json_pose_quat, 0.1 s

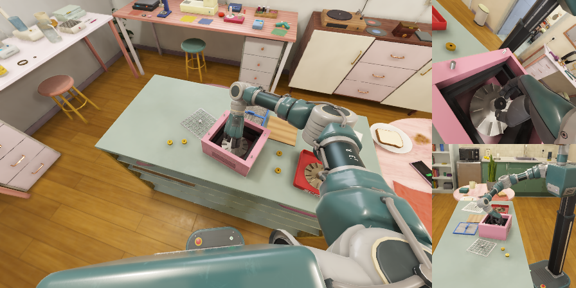R 504 -131 65, 1 2 -100, -96 27 -1, 32, tips 15 23 124, 24 70 126, 7 70 125, -10 40 66, -22 39 59. Base. Head -5 58. Camera 123 -9 667, 53 -4 -85, -9 -100 0
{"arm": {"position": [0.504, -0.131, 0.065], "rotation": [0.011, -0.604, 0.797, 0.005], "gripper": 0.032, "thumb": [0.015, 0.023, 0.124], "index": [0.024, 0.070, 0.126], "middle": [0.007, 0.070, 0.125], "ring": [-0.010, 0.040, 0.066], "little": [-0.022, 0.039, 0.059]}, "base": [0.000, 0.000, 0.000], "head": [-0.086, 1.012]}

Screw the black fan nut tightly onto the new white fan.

{"arm": {"position": [0.504, -0.132, 0.064], "rotation": [0.007, -0.748, 0.664, -0.002], "gripper": 0.023, "thumb": [0.015, 0.028, 0.124], "index": [0.024, 0.064, 0.126], "middle": [0.007, 0.065, 0.125], "ring": [-0.010, 0.040, 0.065], "little": [-0.021, 0.039, 0.058]}, "head": [-0.084, 1.009]}
